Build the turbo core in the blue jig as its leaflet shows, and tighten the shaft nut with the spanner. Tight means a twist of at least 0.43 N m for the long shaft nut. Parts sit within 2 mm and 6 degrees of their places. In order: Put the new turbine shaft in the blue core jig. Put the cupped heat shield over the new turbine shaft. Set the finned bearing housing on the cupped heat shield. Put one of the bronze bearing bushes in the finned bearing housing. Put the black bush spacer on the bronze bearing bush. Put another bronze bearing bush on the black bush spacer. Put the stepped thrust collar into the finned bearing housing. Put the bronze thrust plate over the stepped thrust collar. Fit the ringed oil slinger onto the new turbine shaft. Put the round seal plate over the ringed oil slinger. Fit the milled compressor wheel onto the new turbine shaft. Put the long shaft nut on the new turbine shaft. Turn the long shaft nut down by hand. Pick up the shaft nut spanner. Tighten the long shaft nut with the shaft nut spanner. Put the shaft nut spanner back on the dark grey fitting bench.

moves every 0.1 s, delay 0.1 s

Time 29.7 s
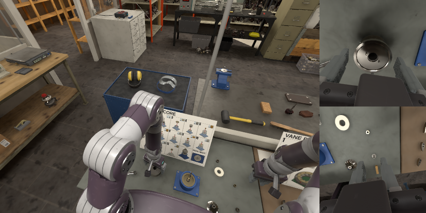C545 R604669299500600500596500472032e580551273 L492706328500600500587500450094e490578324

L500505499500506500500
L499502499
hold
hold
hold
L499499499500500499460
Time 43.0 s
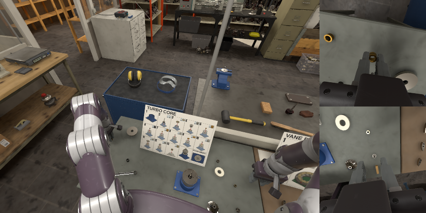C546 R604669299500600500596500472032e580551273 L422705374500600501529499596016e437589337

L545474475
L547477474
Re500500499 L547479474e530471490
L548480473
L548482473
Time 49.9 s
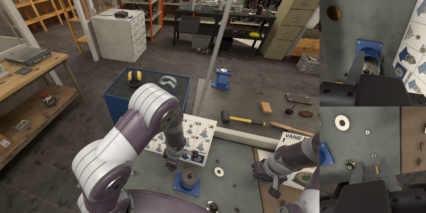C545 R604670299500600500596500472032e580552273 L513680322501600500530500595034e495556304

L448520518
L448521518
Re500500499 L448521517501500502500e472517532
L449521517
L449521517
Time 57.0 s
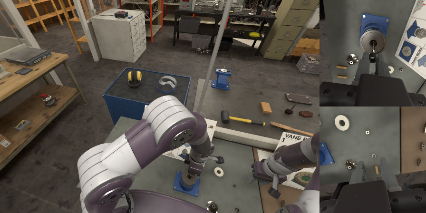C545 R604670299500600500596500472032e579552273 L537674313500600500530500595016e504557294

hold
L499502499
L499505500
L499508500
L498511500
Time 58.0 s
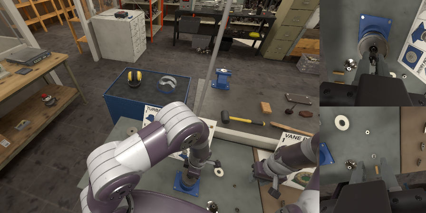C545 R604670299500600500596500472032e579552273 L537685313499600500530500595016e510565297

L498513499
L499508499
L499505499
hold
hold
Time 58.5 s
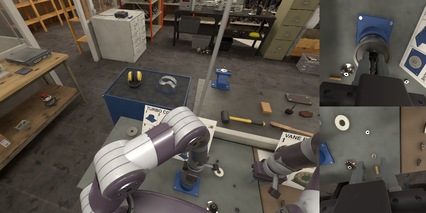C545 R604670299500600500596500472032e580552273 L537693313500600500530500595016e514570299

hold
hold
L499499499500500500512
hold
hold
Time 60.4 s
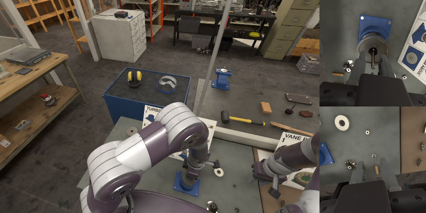C545 R604670299500600500596500472032e579552273 L536683313500600501530499595028e508563296

L455485513
L445499516
L443505517
L444509516
L444510515
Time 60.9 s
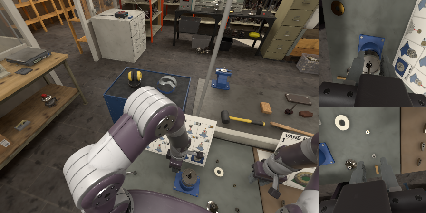C545 R604670299500600500596500472032e580552273 L516675319501600500530500595034e494554299

L444510515
L443511516
L443512516
L443513516
L443513516
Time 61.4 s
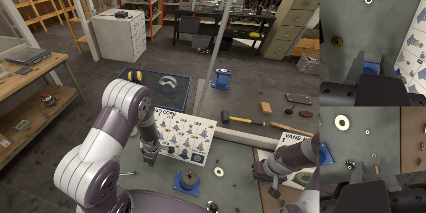C545 R604670299500600500596500472032e580552273 L488681327501600499530500595034e479556309

L444513516
L444513516
L443514515
L444515514
L444515515501500502500
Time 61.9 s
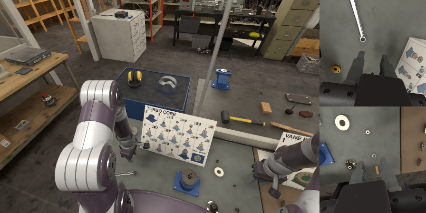C545 R604670299500600500596500472032e580552273 L463687335502600499530500595034e460563318

L444515515
L444516515
L445516515
L445517515
L447518514
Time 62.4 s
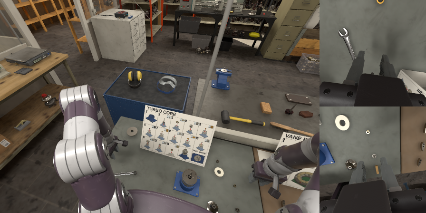C545 R604670299500600500596500472032e580552273 L436696343501600500530500595034e441572324

L450520513
L459520511
L471518507
L484511503
hold
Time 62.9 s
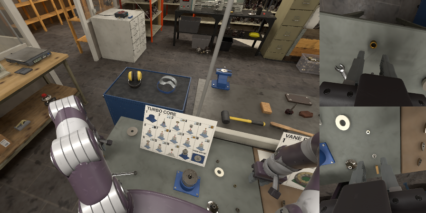C545 R604670299500600500596500472032e580552273 L411707350501600500530500595034e427585326

hold
hold
hold
hold
hold
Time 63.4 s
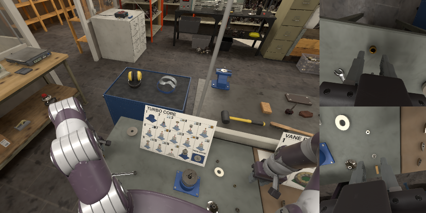C545 R604670299500600500596500472032e580552273 L410708351500600500530500595034e426586326

L501499499
L502499499
hold
hold
hold
L500507499
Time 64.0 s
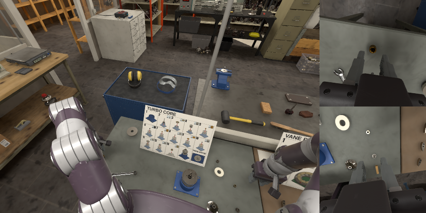C545 R604670299500600500596500472032e580552273 L410708351500600500530500595034e426586326

L500514499
L500518499
L500517499
L500514498
L500509499
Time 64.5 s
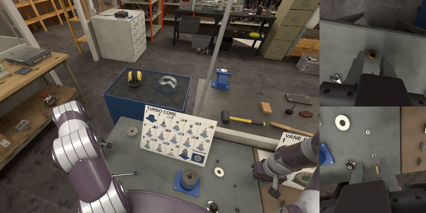C545 R604670299500600500596500472032e580552273 L410714351500600500530500595034e425593328

L500505499
L500502499
hold
hold
L501499499
hold
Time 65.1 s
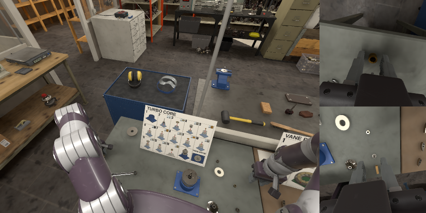C545 R604670299500600500596500472032e580552273 L410718350500600500530500595034e424595328

hold
L500499499
L500499499500500500466
hold
hold
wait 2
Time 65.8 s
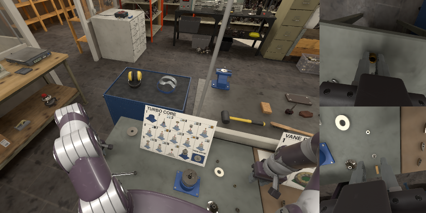C545 R604670299500600500596500472032e580552273 L410718350500600500530500595016e424596328

hold
L503486498
L508473497
L520463493
L533461488
L543464485
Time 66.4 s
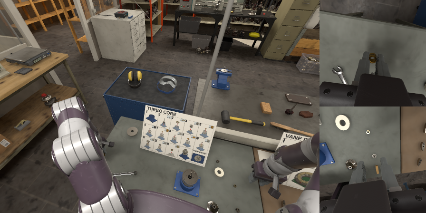C546 R604670299500600500596500472032e580552273 L414709350500600501530499595016e428587327

L549469484
L552473483
L553476483
L554479483
L554481482
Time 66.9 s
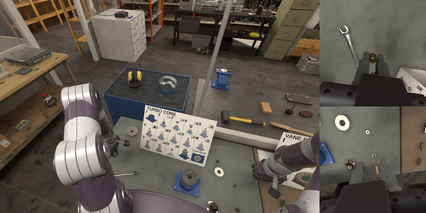C545 R604670299500600500596500472032e580552273 L440692342499600501530500595016e445569322

L555481481
L555482482
L555484482
L556485482
L556485482
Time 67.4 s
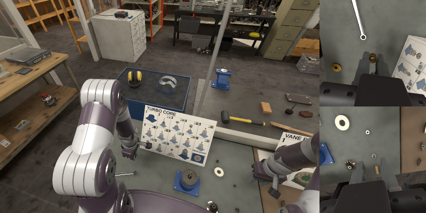C545 R604670299500600500596500472032e580552273 L465684334499600501530500595016e465559315

L556486481
L556487481
L555488481499500498500
L556488482
L556488482
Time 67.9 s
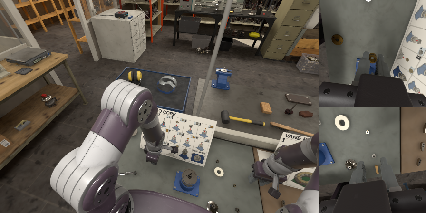C545 R604670299500600500596500472032e580552273 L496677325498600501530500595016e482554304

L556489481
L556490481
L556493481
L554495482
L545500485
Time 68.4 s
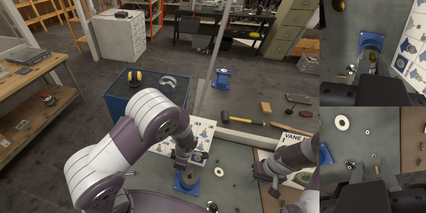C545 R604670299500600500596500472032e579552273 L525672317498600501530499595016e496554296

L533505489499500498500
L517505494
L506501497
hold
hold
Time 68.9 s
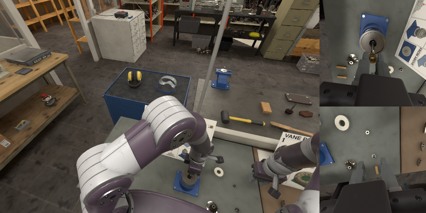C545 R604670299500600500596500472032e579552273 L537674313500600500530500595016e504557294

hold
L499500499
L498500500
hold
hold
L498500499
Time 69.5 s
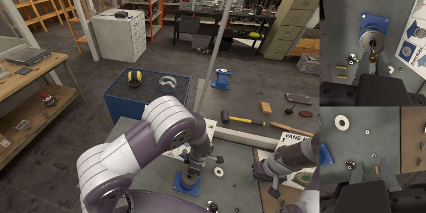C545 R604670299500600500596500472032e579552273 L537674313500600500530500595016e504557294

hold
hold
L499502499
L499505499
L498508499
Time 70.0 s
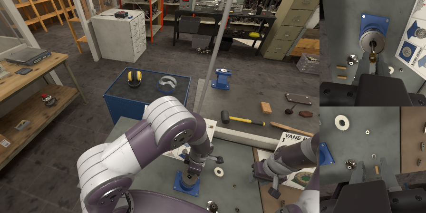C545 R604670299500600500596500472032e579552273 L537675313500600500530500595016e504558294

L498511499
L499519500
L500526500
L499528499
L498526499
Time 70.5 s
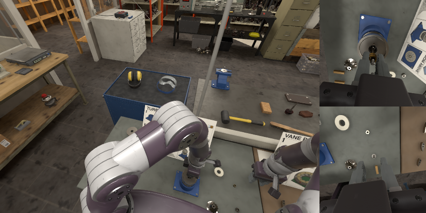C545 R604670299500600500596500472032e579552273 L537685313499600500530500595016e508563296

L498520499
L499513500
L499507499
L498504499
L498502499
